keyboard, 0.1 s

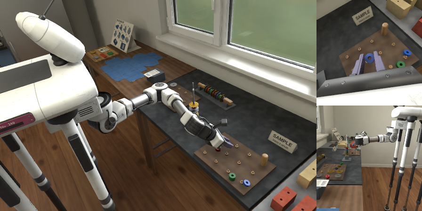R 226 778 728, 69 70 15, 22 0 -98, 27. Base. Camera 902, -7 58 81, 99 13 0

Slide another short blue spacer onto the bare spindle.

> a8 r15 w16 q1 x5
